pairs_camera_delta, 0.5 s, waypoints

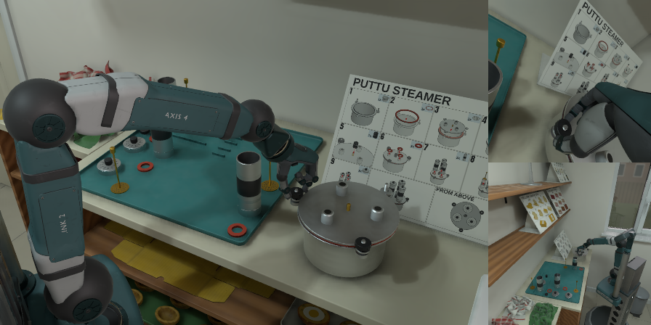R 111 58 1081, 2 83 56, 87 -29 40, 15, tips 15 25 124, 15 67 125, 7 43 74. Base. Camera 781, -2 -83 -56

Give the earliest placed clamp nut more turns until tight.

position x=+0 y=+0 z=+0 grip=-15 thumb thumb_x=+2 thumb_y=+12 thumb_z=-2 index index_x=+2 index_y=-14 index_z=-3 middle middle_x=+0 middle_y=+0 middle_z=-6
